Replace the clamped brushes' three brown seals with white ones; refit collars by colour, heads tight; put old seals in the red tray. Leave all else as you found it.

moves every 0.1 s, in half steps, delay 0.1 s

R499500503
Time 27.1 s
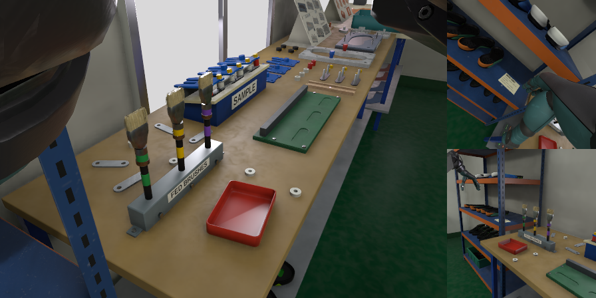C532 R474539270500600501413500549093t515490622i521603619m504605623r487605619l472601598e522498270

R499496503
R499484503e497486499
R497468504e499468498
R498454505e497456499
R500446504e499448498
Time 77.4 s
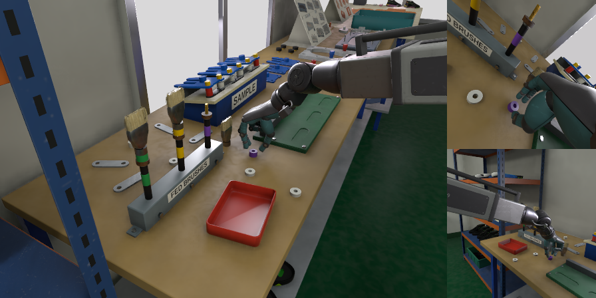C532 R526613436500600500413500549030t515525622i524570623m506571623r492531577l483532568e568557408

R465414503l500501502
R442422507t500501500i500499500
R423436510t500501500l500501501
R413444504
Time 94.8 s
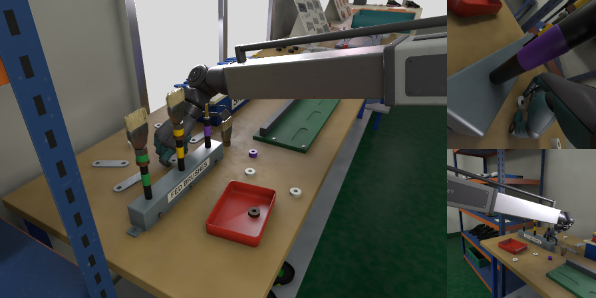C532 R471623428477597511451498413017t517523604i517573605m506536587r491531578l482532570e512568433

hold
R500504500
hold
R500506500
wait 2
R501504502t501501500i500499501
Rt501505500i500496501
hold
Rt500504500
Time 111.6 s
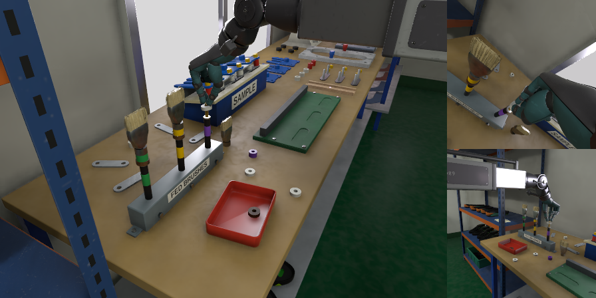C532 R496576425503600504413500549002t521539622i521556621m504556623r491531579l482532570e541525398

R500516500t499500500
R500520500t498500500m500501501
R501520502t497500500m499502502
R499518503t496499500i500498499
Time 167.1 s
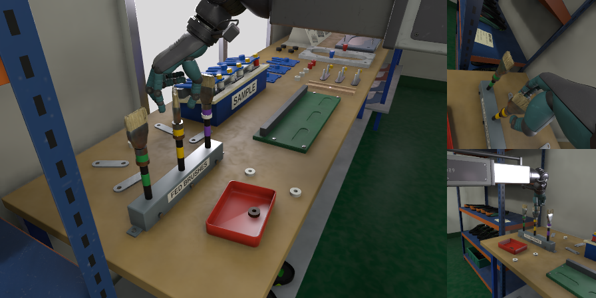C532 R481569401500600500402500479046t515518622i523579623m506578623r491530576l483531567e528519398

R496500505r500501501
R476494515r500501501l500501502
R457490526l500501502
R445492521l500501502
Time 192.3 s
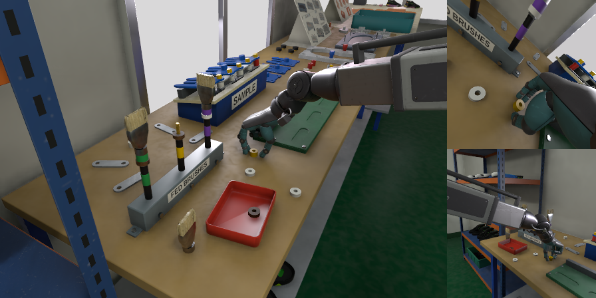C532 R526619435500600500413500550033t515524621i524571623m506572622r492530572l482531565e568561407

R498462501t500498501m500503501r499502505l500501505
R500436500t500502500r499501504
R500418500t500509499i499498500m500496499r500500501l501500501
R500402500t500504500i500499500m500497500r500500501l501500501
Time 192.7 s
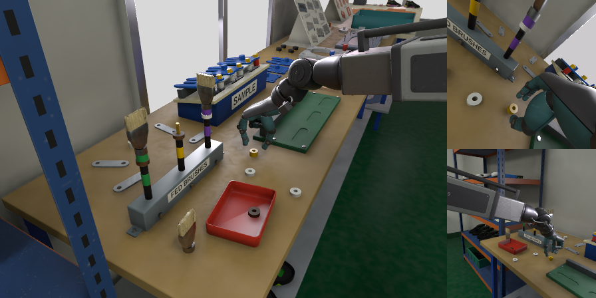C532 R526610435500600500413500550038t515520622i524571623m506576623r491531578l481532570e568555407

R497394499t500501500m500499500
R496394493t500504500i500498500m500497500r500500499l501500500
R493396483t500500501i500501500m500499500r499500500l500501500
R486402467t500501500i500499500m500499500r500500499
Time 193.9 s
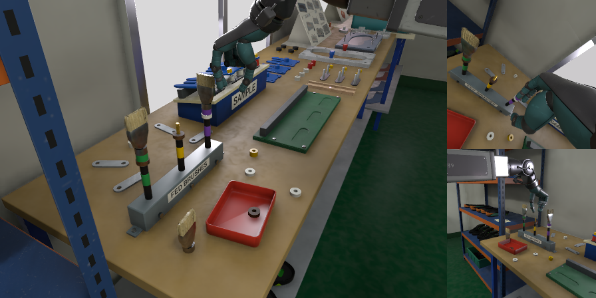C532 R507560409500600500413500550032t515524622i524571623m506572623r491531578l481533570e556514385

R402472471
R409492479
R420516482
R443550488
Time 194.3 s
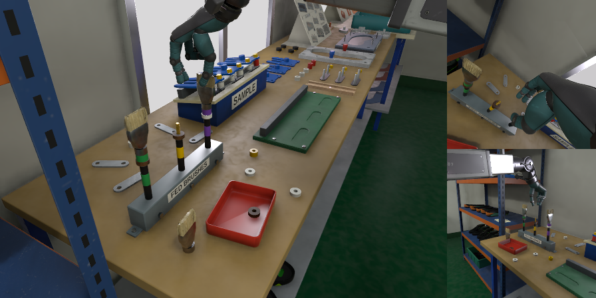C532 R488556403501600500413501550032t515524622i524571623m506572623r491531578l481533570e537508381

R464578492
R485592497
R496592500
R501580502
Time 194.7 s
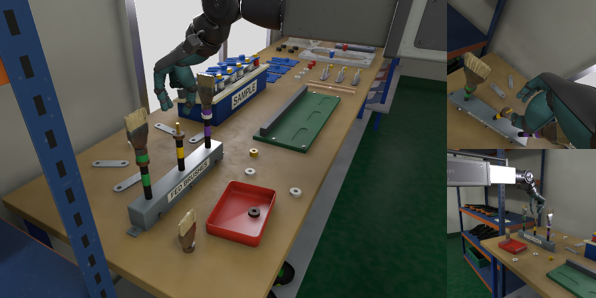C532 R481575401500600500413500550032t515524622i524571623m506572623r491531578l481533570e529524380

R501566502
R499548503
R499534503
R501518502
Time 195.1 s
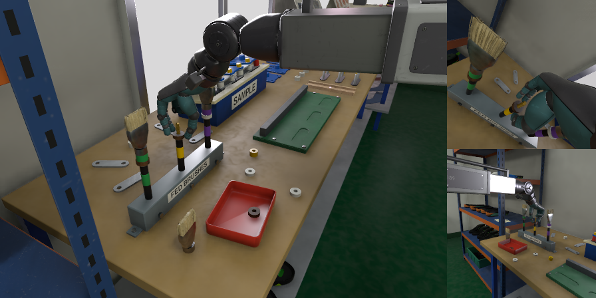C532 R481586401500600500413500549032t515524622i524571623m506572623r491531578l481533570e529533380

hold
hold
R499500503
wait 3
Rt500503500i500497500m500497500
Rt500505500i500496500m500495500
Ri500495500
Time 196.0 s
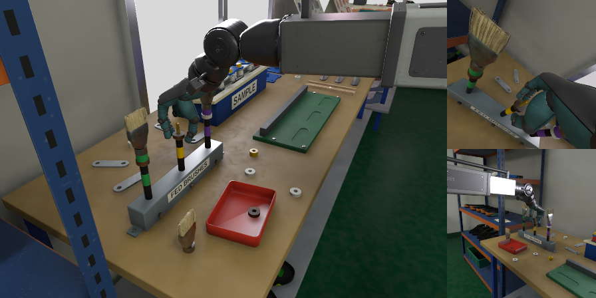C532 R481586401500600500413500550031t515524622i524571623m506571623r491531578l481533570e529534380

Rt500504500i500495500m500495500
Rt500504500i500495500m500495500
Rt500504500i500495500m500495500
Rt499500500i500498500m500499500
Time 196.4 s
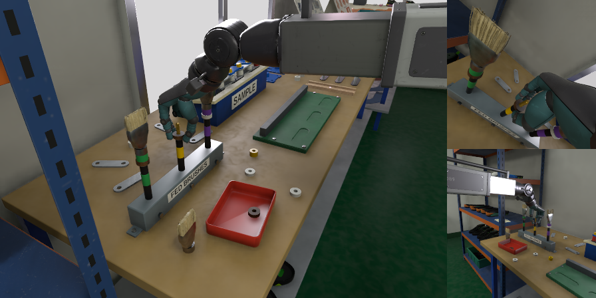C532 R481586401500600500413500550021t515529622i524565623m506565623r491531578l481533570e529534380

Rt501510497i499495499m500496498r500500498l501499499
Rt502520492i498490497m499491495r500499496l501499497
Rt503527488i498486496m499487494r500499496l502499496
Rr500499496l502500496
Rt503525489r500499496l502500496
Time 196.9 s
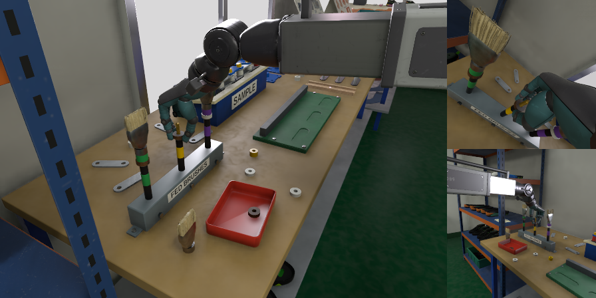C532 R481587401500600500413500550017t515531621i524563623m506563622r492531575l482532567e529534380

Rm500487495r500499496l501499496
Rr500499496l501499496
Ri497486496r500499496l501499496
Rr500499496l501500496
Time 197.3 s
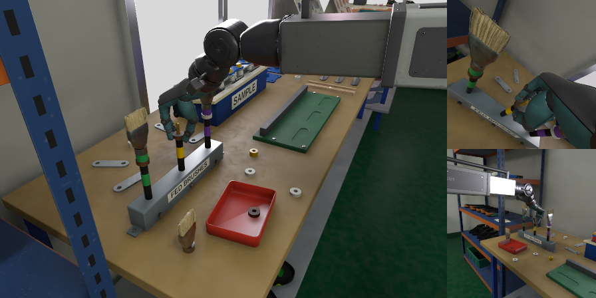C532 R481587401500600500413500550017t515531621i524563623m506563622r492530571l483531562e529534380

Rr500499496
R499496503r500500496l500500498
R501490502
R501484502r500500496
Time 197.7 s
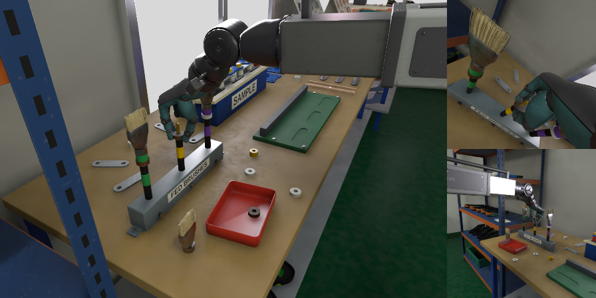C532 R481586401500600500413500550017t515531622i523563623m506563623r492529567l484531557e529534380

R501480502
R499476503
R499474503
R501480502
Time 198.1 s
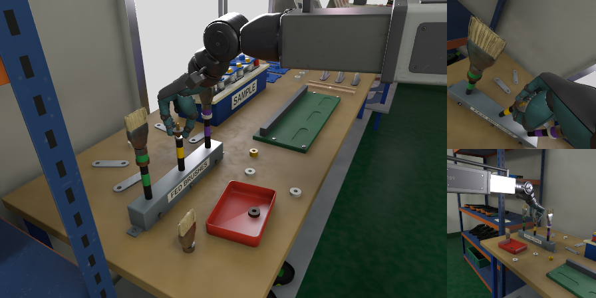C532 R481583401500600500413500550017t515531621i523563623m506563623r492528565l483530557e529530380

hold
hold
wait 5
R500490500
R500484500
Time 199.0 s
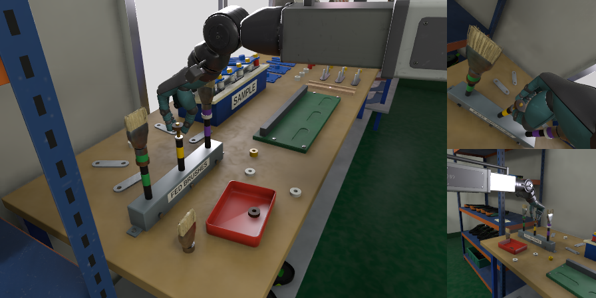C532 R481581401500600500413500550017t515531621i523563623m506563623r492528565l483530557e530530380

R501480502
R499478503t502524490m499486494
R499478503
R501480502t500523490i499488497
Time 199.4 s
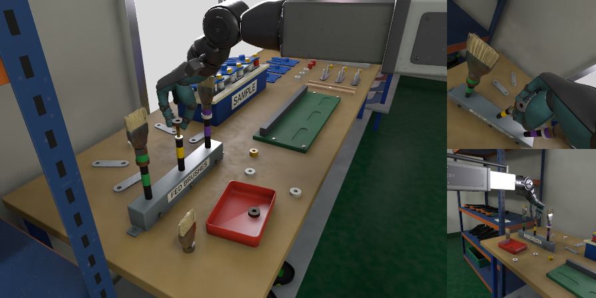C532 R481578401500600500413500550015t517532621i523561622m506564623r492528565l483530557e529527380

R501474502500504500500
R501466502500508500500
R504456498500512500500i498491497m500485493
R510456492500514500500
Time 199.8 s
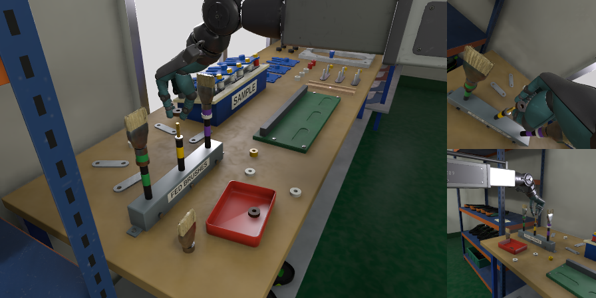C532 R481572401500600500415500552014t516532621i524559622m506564623r492528565l483530557e529522379

R525482479500516500500
R543518465500520500500
R553550455500526500500
R556566453499530498500
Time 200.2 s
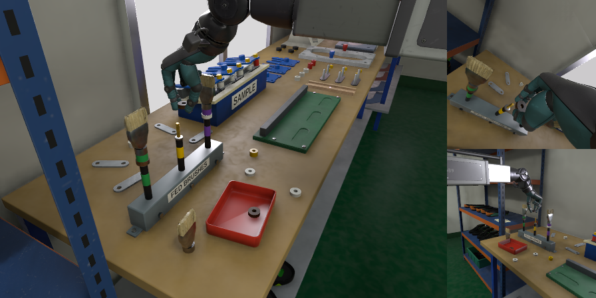C532 R486569397500600500421500562015t515532621i523560622m506564623r492528565l483530557e533519373

R556574453499532498500
R555576454499532498500
R553578455500534500500
R551578456500534500500
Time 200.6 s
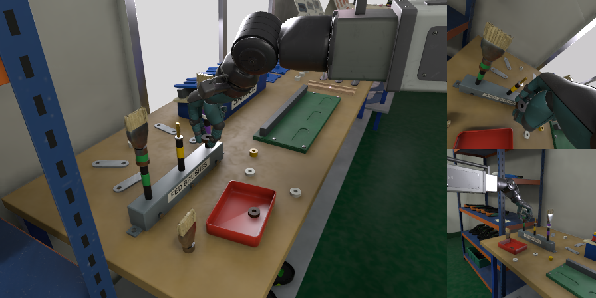C532 R498583386500600500437500578015t515532621i523560622m507564623r492528565l483530557e542531359

R551580456499532498500
R550580459499530498500
R543576465499528498500
R535572472499524498500
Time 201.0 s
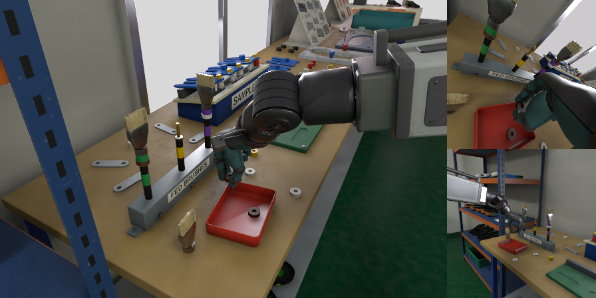C532 R510602376499600500459499591015t515532621i523560622m507564623r492528565l483530557e549547346

R523564483499520498500
R511556492500516500500
R502542499500510500500
R499530503499506498500i499492498m499484492
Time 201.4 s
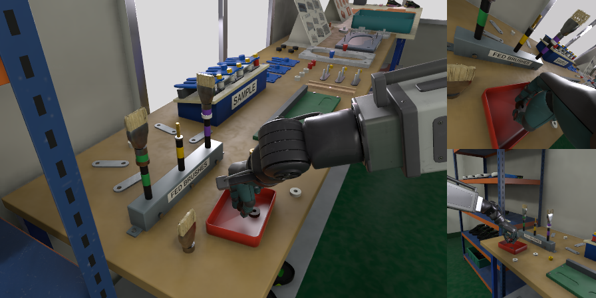C532 R514615372499600501472499596015t515532621i523560622m507564623r492528565l483530557e549557342

R499516503
hold
hold
Rt500518493i499493498m499487494
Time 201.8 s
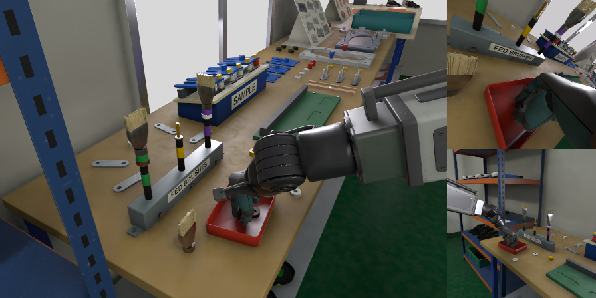C532 R514618372500600500473500596015t515532621i524560622m507564623r492528565l483530557e548559343

Rt500506498i500498499m500496498r500500499
Rt500499500i500501500m500501500r500500501l501500500
Rr499500500l499500500
Ri500501500r500500499l499500500
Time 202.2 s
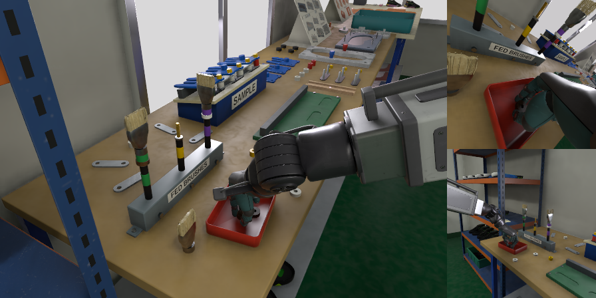C532 R514618372500600500473500596018t515530621i524561622m507566623r492528565l483530557e548559343

Rt500500499i500501500m500501500r500500499l500500501
Rt500498500i500503500m500503500l501500500
Rt500496500i500504500m500504500
Ri500503500r500500501l500500501
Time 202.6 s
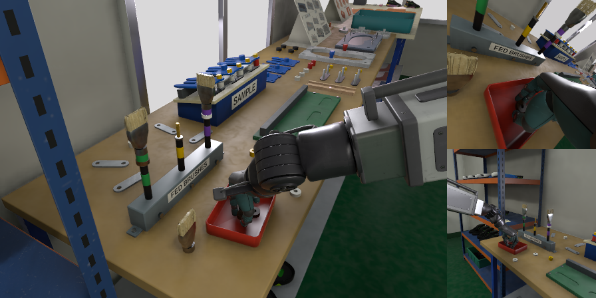C532 R514618372500600500473500596021t515529621i524563622m507568623r492528565l483530557e548559343

Ri500503500m500500499r500501505l500501505
R501496502m500499500r500501506l500500507
R501478502t500500501i500502501l500501509
R499458503r499502506l500500504
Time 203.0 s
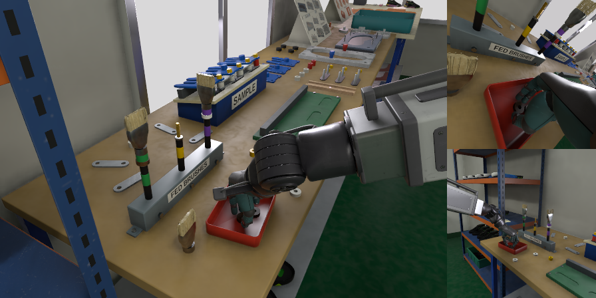C532 R514618372500600500473500596026t515526621i524567622m507569623r492529569l483531561e548558343

R499448503r499502505l500500502
R499450503r499502504l500501502
R501460502r500501503l500502506
R498472501
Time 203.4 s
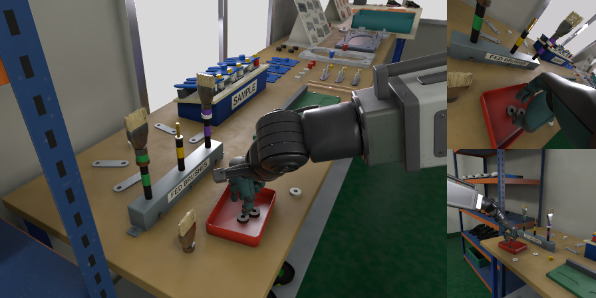C532 R514607372500600500473500596027t515526622i524568623m507569623r491531576l482531566e549549343

R498486501i499501500l500501502
Rl500500502
Rl500500501
hold
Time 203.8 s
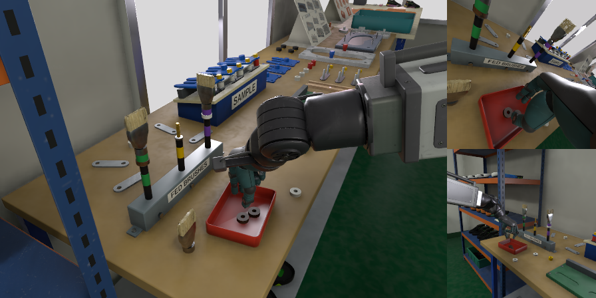C532 R514604372500600500473500596027t515526622i523569623m507569623r492532578l482532570e548547342

hold
Rt500496501i500505500m499497499
Rt500486502i498517500m499487493
Rt500473501i495527497m499478481
Rt500470499i494528495m500473469
Rt500477498i494519495m502484476
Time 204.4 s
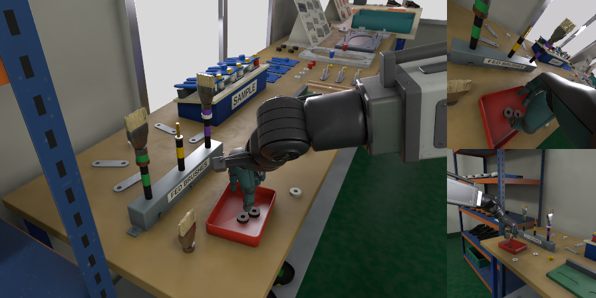C532 R514604372500600500473500596048t515508624i520590623m504551611r492532578l482532570e548547342

Rm501492487
Rm500496493
Rm500497495
R501500506t500501500i500498501m500498496
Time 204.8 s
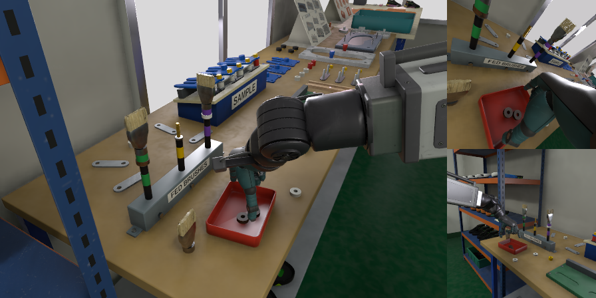C532 R514604372500600500473500596065t515491622i516603618m506538591r492532578l482532570e548547342

R503500519500498500500t500505500i500495502
R507502537500494500500t500508500i500492502m500500499
R512504560500490500500t500510500i500491503
R515504578501486502500t500510499i499491501
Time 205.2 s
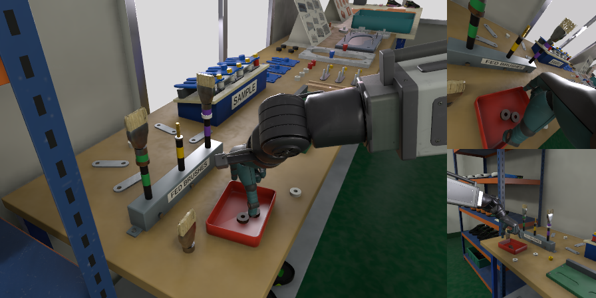C532 R514604376500600500471500596057t515495622i516599620m506536587r492532578l482532570e550548345

R519506592501482502500t500510493i499492496
R521508600501480502500t500511488i500491491
R523510604503478501500t500509487i501491486
R522512602503478501500t501510490i502490488
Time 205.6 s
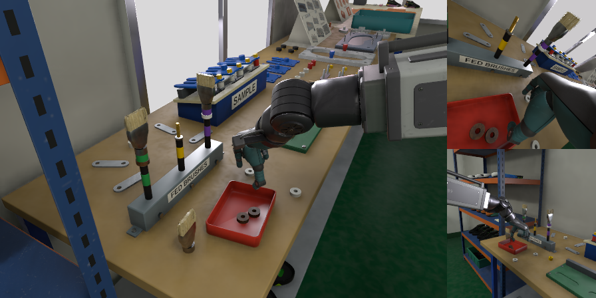C532 R519606396499600500458500591035t515511614i515585616m506536587r492532578l482532570e557549365

R520518591503480501500t501510493i501490492
R515524578503482501500t501505497i501496497
R510534552503486501500t501504498i500498499
R505538525501490502500t500501500i500499500
